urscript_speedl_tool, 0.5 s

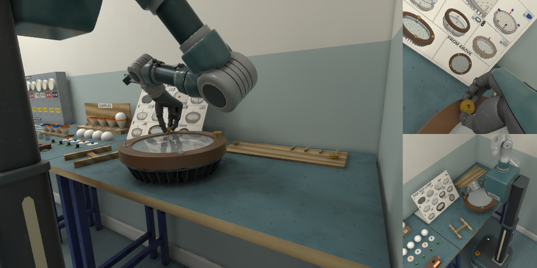R -125 144 819, -2 100 0, 57 1 82, 18, tips 14 30 124, 24 62 125, 6 64 125, -10 43 56, -22 42 50. Base. Camera 249, -1 21 98, 100 5 0

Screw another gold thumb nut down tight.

speedl(in_tool([0.000, -0.001, 0.000, -0.01, -0.01, 0.56]), a=5)
rq_move(248)
set_thumb([0.000, 0.000, 0.000])
set_index([0.000, 0.000, 0.000])
set_middle([0.000, 0.000, 0.000])
set_ring([0.000, 0.000, 0.000])
set_little([0.000, 0.000, 0.000])
set_base([0.000, 0.000, 0.000])
